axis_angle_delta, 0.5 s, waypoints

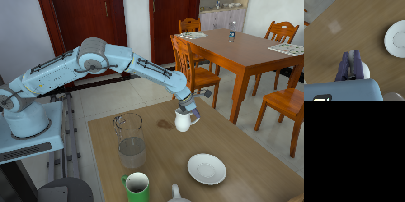R 776 -241 141, 50 -19 -84, -35 -94 1, 12. Base. Camera 359 -850 657, 27 81 -52, 94 -34 -4

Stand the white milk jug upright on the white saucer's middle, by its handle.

position: -0.1 -0.1 0.1; rotation: 0.83 0.53 0.17 0.2; gripper: 0.0
base: 0.2 -3.0 -11.5
